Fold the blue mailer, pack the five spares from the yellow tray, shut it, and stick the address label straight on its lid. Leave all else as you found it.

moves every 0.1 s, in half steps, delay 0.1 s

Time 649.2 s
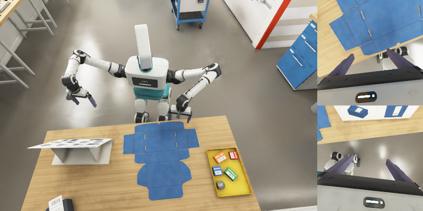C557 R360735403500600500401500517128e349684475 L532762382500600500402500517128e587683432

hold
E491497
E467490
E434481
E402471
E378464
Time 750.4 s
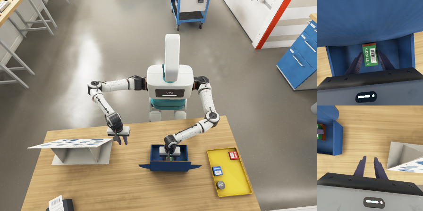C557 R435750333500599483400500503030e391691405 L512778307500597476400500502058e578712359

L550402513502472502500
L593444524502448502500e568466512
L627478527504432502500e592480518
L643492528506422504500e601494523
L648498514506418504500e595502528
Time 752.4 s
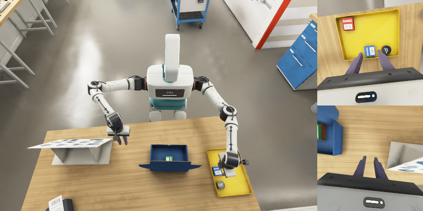C557 R435750333500599483400500503030e391691405 L595764294514599502512501401058e604709364

L498558500e510524502
L496554500e508526502
L500550500e506522502
L500546500
L500540500
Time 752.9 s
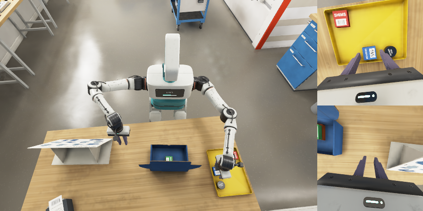C557 R435751333500599483400500503030e391691405 L595779294514599502511500401075e606715365

L500524500
hold
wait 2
L500498500500500500460
L500500500500500500460
L500500500500500500460
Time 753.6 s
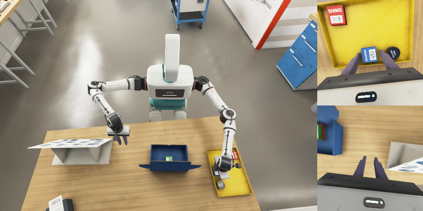C557 R435750333500599483400500503030e391691405 L595785294514599502511500401075e606718365

hold
L500500500500500500460
L500500500500500500460
L500500500500500500490
L500500500500500500490
L500500500500500500490
hold
L500476500
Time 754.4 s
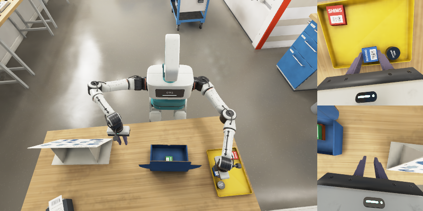C557 R435750333500599483400500503030e391691405 L595785294514599502511500401055e606718365

L500432500
L498398502498502500500
L494394506500506500500
L483418522500518500500
L461454547500538500500e545474525
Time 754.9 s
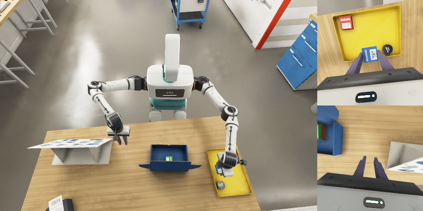C557 R435750333500599483400500503030e391691405 L594764295513599501507500400055e606710365

L448478567500554500500e557484531
L428492580502570500500e549494529
L408498584504582500500
L386502565504588500500
L369502539504588500500
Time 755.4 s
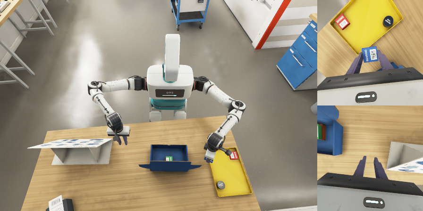C557 R435750333500599483400500503030e391691405 L575760313513599492448499414055e618706372

L359504526502590500500e445496469
L357502522502590502500e437494470
L359500524500588502500e431498470
L369508525500582502500e433506474
L409538522500558502500e453518481
